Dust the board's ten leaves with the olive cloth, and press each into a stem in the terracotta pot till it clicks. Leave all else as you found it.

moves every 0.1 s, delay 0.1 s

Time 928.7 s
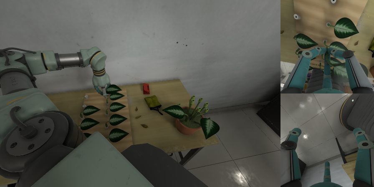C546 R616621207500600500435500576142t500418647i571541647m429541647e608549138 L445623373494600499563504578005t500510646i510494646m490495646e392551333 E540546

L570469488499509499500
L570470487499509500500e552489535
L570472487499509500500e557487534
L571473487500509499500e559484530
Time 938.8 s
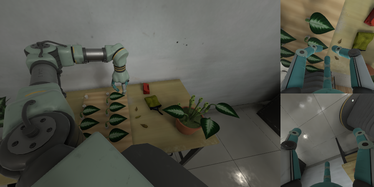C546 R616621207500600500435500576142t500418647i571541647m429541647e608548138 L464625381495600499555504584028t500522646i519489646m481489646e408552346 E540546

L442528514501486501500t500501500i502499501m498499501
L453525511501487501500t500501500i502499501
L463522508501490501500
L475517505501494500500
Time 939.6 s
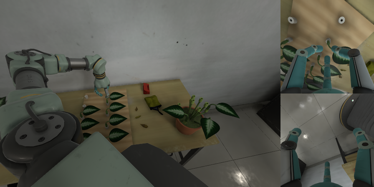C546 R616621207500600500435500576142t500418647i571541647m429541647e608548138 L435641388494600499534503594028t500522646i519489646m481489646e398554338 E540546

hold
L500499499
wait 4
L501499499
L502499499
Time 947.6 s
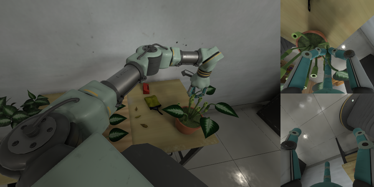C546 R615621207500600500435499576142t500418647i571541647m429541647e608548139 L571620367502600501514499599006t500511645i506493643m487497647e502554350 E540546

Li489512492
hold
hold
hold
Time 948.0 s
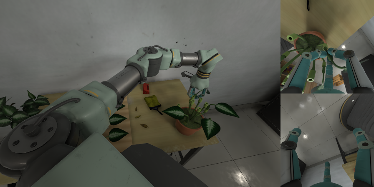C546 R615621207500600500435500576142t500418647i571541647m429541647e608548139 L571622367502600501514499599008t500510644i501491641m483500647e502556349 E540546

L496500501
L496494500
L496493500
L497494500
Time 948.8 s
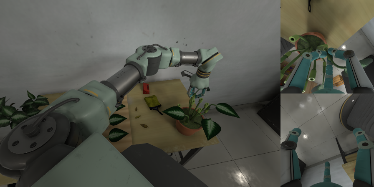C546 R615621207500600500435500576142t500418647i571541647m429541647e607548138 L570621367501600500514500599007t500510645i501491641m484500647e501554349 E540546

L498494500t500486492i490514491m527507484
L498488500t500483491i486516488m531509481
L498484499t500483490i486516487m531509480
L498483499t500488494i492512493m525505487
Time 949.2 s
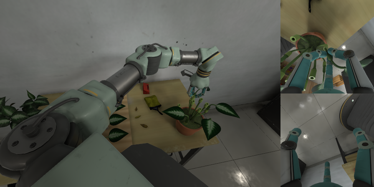C546 R615621207500600500435500576142t500418647i571541647m429541647e607548138 L570619367501600500514499599007t500510645i500491641m484500647e501552349 E540546

L499486499t500489494m524505487
L499489500
L499493499
L498494500
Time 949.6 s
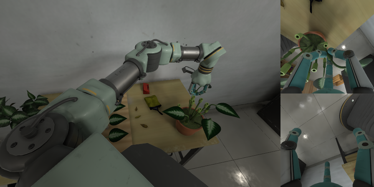C546 R615621207500600500435500576142t500418647i571541647m429541647e607548138 L570615367501600500514499599007t500510645i500491642m484500647e501550349 E540546

hold
hold
L498499499
hold
hold
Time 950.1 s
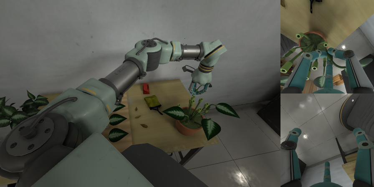C546 R615621207500600500435500576142t500418647i571541647m429541647e607548138 L570614367501600500514500599007t500510645i500491642m484500647e501549349 E540546

L499484496499507497500
L500469490497516494500
L501455479496528489500
L502454467496538485500
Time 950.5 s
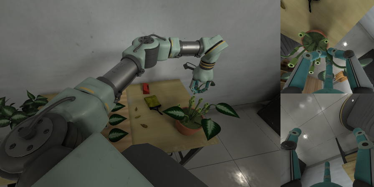C546 R615621207500600500435500576142t500418647i571541647m429541647e607548138 L571607364505600498526501597007t500510645i500491642m484500647e499547350 E540546

L503460459497543482500t500486492i489514490m526507485
L504470456499543480500t500484491i487515488m529508483
L504485461500540481500t500483489i485516486m531509480
L503497469502535482500
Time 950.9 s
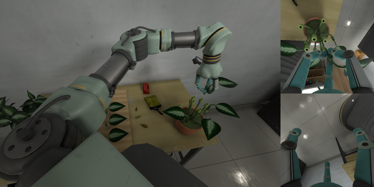C546 R615621207500600500435500576142t500418647i571541647m429541647e607548138 L573594350524596488570491570007t500510645i500491641m484500647e490543355 E540546

L502506480501524487500
L500509489501513492500t500484490
L499508495500505497500t500489495i493514493m525505487
L498506498500502499500t500490495m525504487
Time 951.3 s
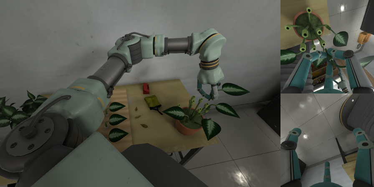C546 R615621207500600500435500576142t500418647i571541647m429541647e607548138 L575596343534592482585478548008t500509644i498490641m484501647e485548356 E540546

hold
hold
hold
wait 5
L500504500501500499500m525503488
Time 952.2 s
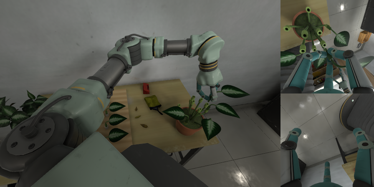C546 R615621207500600500435500576142t500418647i571541647m429541647e607548138 L575597342534592481586478547008t500510645i499491641m484501647e484549357 E540546

L500508500501500498500
L500511500501500498500
L499510500
L499509500
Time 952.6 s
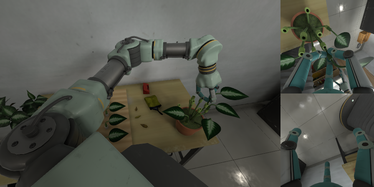C546 R615621207500600500435500576142t500418647i571541647m429541647e607548138 L575600343535592482585476547008t500510645i499491642m484500647e484551357 E540546

L498509500
L498506500
hold
hold
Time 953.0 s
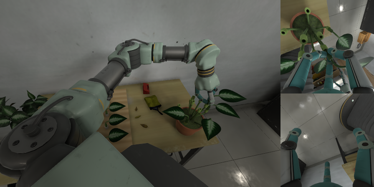C546 R615621207500600500435500576142t500418647i571541647m429541647e607548138 L575604343535592482585476547008t500510645i499491642m484500647e484554357 E540546

hold
L498499500
L498501500t500492496i494511494m519503491
Lt500497498i498504498m507501497
Lt500501500i501500500m499500500
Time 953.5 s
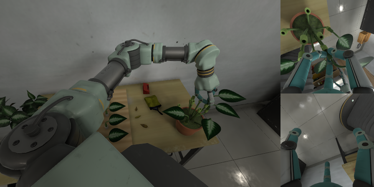C546 R615621207500600500435500576142t500418647i571541647m429541647e607548138 L575604343535592482585476547008t500510645i499491642m484500647e484554357 E540546

Lt500502500i502499500m498499500
Lt500503500i503498500m498498500
Lt500504499i504498500m498498499
Lt500508500i512498503m496492499
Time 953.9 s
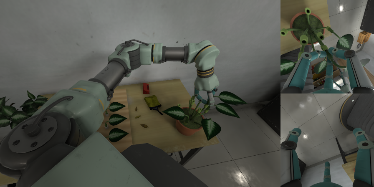C546 R615621207500600500435500576142t500418647i571541647m429541647e607548138 L575604343535592482585476547013t500513645i502489642m481499648e484554357 E540546

Lt500507501i513499504m499492499
Li512500504m500493500
Lt500502501i508501502m502496500
L499498499500499501500
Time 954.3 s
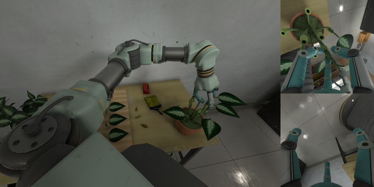C546 R615621207500600500435500576142t500418647i571541647m429541647e607548138 L575604343535592482585476547025t500521646i515488645m480491647e484554357 E540546

L500496498501495506500t500501501i503500501
L501495497503489513500
L502493496505484519500
L502492496506481521500
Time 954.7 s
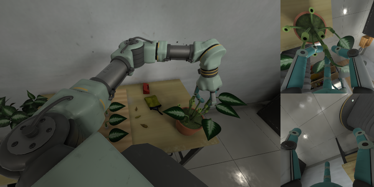C546 R615621207500600500435500576142t500418647i571541647m429541647e607548138 L576603342524596488582486556028t500522647i519489646m481489647e491549354 E540546

L502492496506482519500
L501493497506485516500
L499495498505489512500
L499496499503493508500
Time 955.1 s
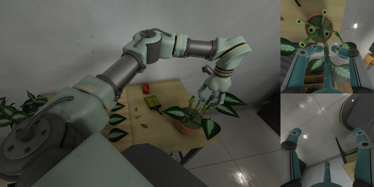C546 R615621207500600500435500576142t500418647i571541647m429541647e607548138 L576601341506600497572498569028t500522647i519489647m481489647e500542350 E540546

L498497500502496504500
L499498500501497502500
hold
hold
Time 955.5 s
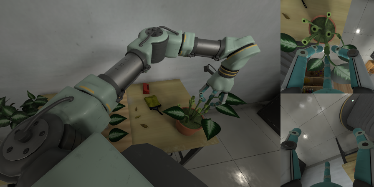C546 R615621207500600500435500576142t500418647i571541647m429541647e607548138 L576601341500600500568500574028t500522647i519489647m481489647e505539347 E540546

hold
Lt500495500i497502500m504502500
Lt500494500i496503500m505502500
L498499500t500494500i496503500m505502500
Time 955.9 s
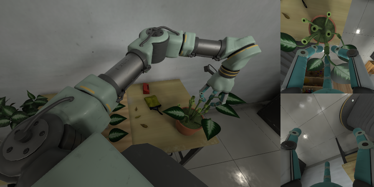C546 R615621207500600500435500576142t500418647i571541647m429541647e607548138 L576601341500600500568500574024t500519647i518489647m482490647e505539346 E540546

Lt500494500i496503500m505503500
Lt500494500i496503500m505503500
Lt500494500i496503500m505503500
Li495503500m505503500
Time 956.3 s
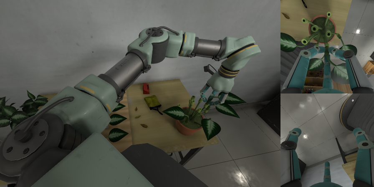C546 R615621207500600500435500576142t500418647i571541647m429541647e607548138 L576601341500600500568500574010t500512648i512493647m488493647e505539347 E540546

Lt500499499i495502500m501501499
Lt500495498i496502498m506503497
Lt500489494i489506493m513508492
Lt500483491i483510488m520511487
Lt500483490i482510487m521512486
hold
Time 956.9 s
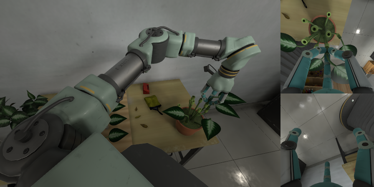C546 R615621207500600500435500576142t500418647i571541647m429541647e607548138 L576601341500600500568500574006t500510647i510495646m489494647e505539346 E540546

Lt500484491
Lm520512487
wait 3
L498502499499498499500
L498505499498496498500
L498508500498496498500
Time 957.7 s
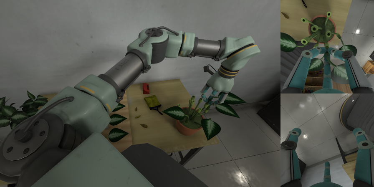C546 R615621207500600500435500576142t500418647i571541647m429541647e607548138 L576601341501600499567500575006t500510647i510495646m490494647e505539347 E540546

L498511499
L498511499
L498511499499500501500
L498510499
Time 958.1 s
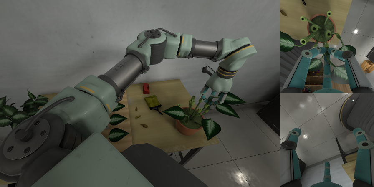C546 R616621207500600500435500576142t500418647i571541647m429541647e608548138 L577602342503600498564499576006t500510646i510495645m490494646e504541348 E540546

hold
hold
L497503499
L497497499
L498496499
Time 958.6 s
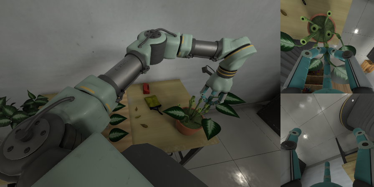C546 R615621207500600500435500576142t500418647i571541647m429541647e608548138 L576602342503600498565500576006t500510646i510495645m490494647e504541348 E540546

hold
hold
L497498498t500488494i486508492m515509491
L497499499t500496498i495503498m505503497
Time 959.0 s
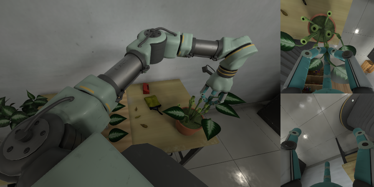C546 R615621207500600500435500576142t500418647i571541647m429541647e607548138 L576601341502600498565500576006t500510647i510495646m490494647e504540347 E540546

L496499499500501500500t500501500i501500500m500499500
L494499500500503500500t500502500i502499500m498499500
L493500501500504500500t500502500i503498500m498498500
L492500502500505500500t500502499i504497500m497497500
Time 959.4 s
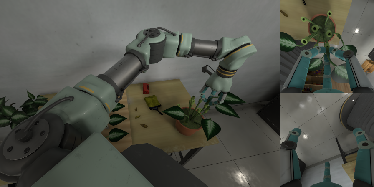C546 R615621207500600500435500576142t500418647i571541647m429541647e607548138 L575601341503600498566500575011t500514648i512495646m488493647e503540348 E540546

Lt500511498i509494500m491494499
Lt500512498i507495500
Lt500509500i505496501m494497500
Lt500502501
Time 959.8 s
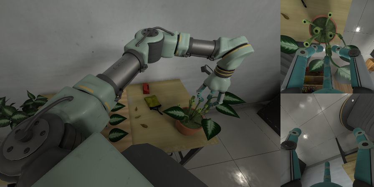C546 R615621207500600500435500576142t500418647i571541647m429541647e607548138 L574602342502600498569500572030t500524646i519489646m480488646e502540349 E540546

hold
L498496500m500501500
L498483500t500499500
L497469500e502484497
L491460500e495480500
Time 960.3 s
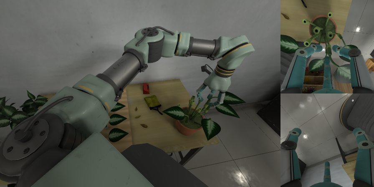C546 R615621207500600500435500576142t500418647i571541647m429541647e607548138 L574600342502600498569500572032t500524647i520488647m479488647e502539348 E540546

L480464500500499500500
L459482503500496501500
L439503506500493502500m501500500
L425515508500493502500
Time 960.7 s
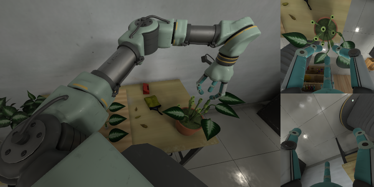C546 R615621207500600500435499576142t500418647i571541647m429541647e607548138 L568589342502600498568500573032t500524647i520488647m479488647e495533351 E540546

L421519508500494502500
L422519507499495501500
L423520506499495502500
L423519506500495502500
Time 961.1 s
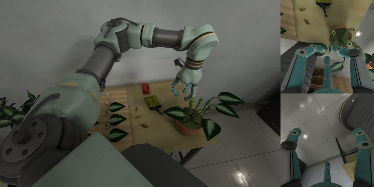C546 R615621207500600500435500576142t500418647i571541647m429541647e608548138 L541595345501600498562501579032t500524647i520488647m480488647e471537359 E540546

L423520506500495502500t500499500
L423520507500496501500
L423521507500496501500
L423520507500496501500
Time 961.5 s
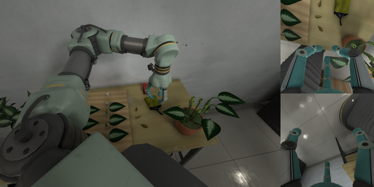C546 R616621207500600500435500576142t500418647i571541647m429541647e608548138 L509604348499600498556502583031t500523647i520488647m480488647e436544358 E540546

L423520506500496502500
L423520507500496502500
L424521506500496501500
L424521506500496501500
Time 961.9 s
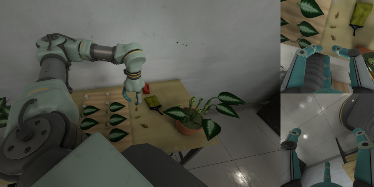C546 R616621207500600500435500576142t500418647i571541647m429541647e608548138 L485611350498600498552502585031t500523647i520488647m480488647e416547351 E540546

L424522506500496501500i499501500m501501500
L424522507501496502500
L424522507501496502500
L425522507501495501500e458504447
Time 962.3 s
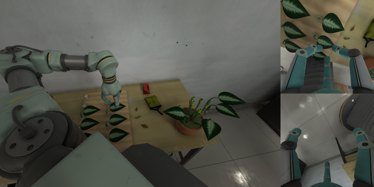C546 R616621207500600500435500576142t500418647i571541647m429541647e608548138 L457619352497600498548503588030t500523647i520489647m480489647e392550333 E540546

L425523506501495501500e464504449
L426524506501495501500
L427524506501495502500t500499500
L433524506500495502500
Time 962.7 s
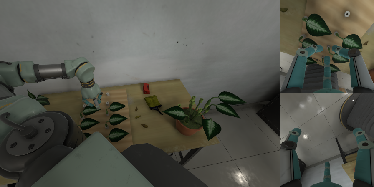C546 R616621207500600500435500576142t500418647i571541647m429541647e609548138 L427629355496600499542503591029t500523647i520489647m481489647e376551311 E540546

L440523504500495502500e490501477
L451520504501495501500e492502482
L461518503501496501500e495503488
L473514502e497502493
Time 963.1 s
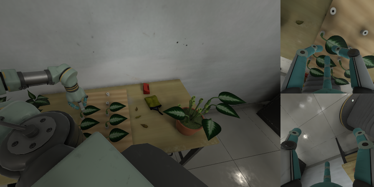C546 R616621207500600500435500576142t500418647i571541647m429541647e609548138 L408637357495600498536504593029t500522647i520489647m481489647e373551305 E540546

L484511501e499504497
L492507500e500502500
L496504500e500501500
hold
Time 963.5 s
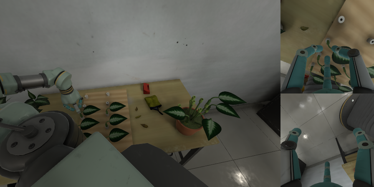C546 R616621207500600500435500576142t500418647i571541647m429541647e609548138 L400642358494600499535503594029t500522647i520489647m481489647e373552303 E540546

hold
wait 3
L500499499
L501499499
hold
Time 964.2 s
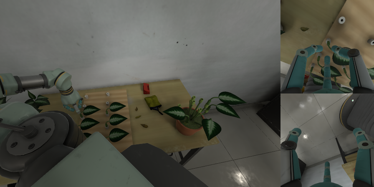C546 R616621207500600500435500576142t500418647i571541647m429541647e609548138 L400642358494600499535503594029t500522647i520489647m481489647e373552303 E540546

hold
hold
L500511499
L500522498
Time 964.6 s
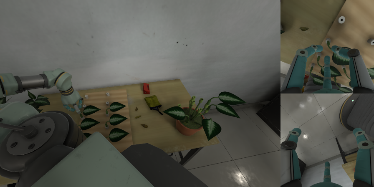C546 R616621207500600500435500576142t500418647i571541647m429541647e609548138 L400642358494600499535503594029t500522647i520489647m481489647e373552303 E540546

L499530499
L499529499t500495500i496502500m504502500
L500526499i495503500
L501521499t500495500m505503500
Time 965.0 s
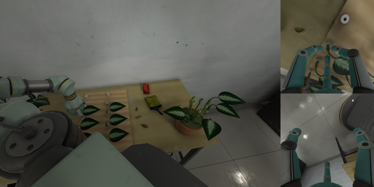C546 R616621207500600500435500576142t500418647i571541647m429541647e609548138 L400654357494600498535504594023t500519647i517490647m483490647e375554308 E540546

L501512499t500495500i495503500m505503500
L500505499t500495500i495503500m505503500
L500500499t500495500i495503500m505503500
Lt500495500i495503500m505503500
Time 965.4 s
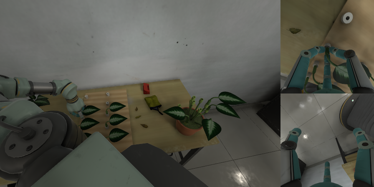C546 R616621207500600500435500576142t500418647i571541647m429541647e609548138 L400658357494600499535503594011t500513647i512493647m488493647e376555311 E540546

Lt500499500i499500500m505503500
Lt500494497i492504495m507504496
Lt500489493i485509490m514508490
hold
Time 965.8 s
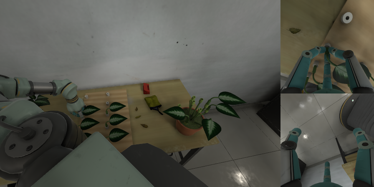C546 R616621207500600500435500576142t500418647i571541647m429541647e609548138 L400658357494600499535503594007t500512647i511494647m490494647e376555311 E540546

hold
Lt500490495m512507492
hold
L500497499
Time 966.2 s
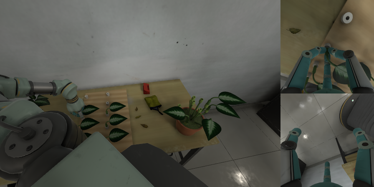C546 R616621207500600500435500576142t500418647i571541647m429541647e609548138 L400658357494600499535503594007t500511646i510494646m490495646e376555311 E540546

L500488499
L502477499
L510469499500499500500
L523467500
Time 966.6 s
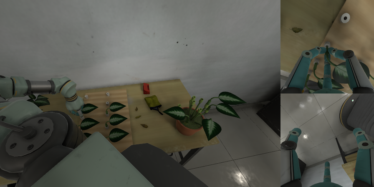C546 R616621207500600500435500576142t500418647i571541647m429541647e609548138 L401653357494600499535503594006t500511646i510494646m490495646e375554309 E540546

L542467501500498499500
L558467502500497499500e510501519
L568468503500497499500
L572469503500497499500
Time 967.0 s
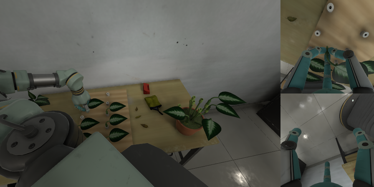C546 R616621207500600500435500576142t500418647i571541647m429541647e609548139 L417641358495600499532503595006t500511646i510494646m490495646e376552311 E540546

L573471502500497499500
L573472502500497499500
L573473502500497499500i487508492m513506493
L574474502
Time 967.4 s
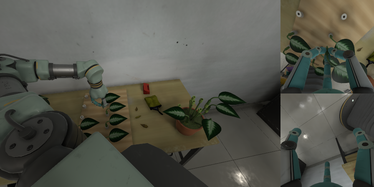C546 R616621207500600500435500576142t500418647i571541647m429541647e609548138 L443631360495600499528502596006t500511646i510494646m490495646e385552325 E540546

L574475502500498499500
Re501501501 L574476502500498499500e557489546
L574476502500498499500
L574477502500498499500
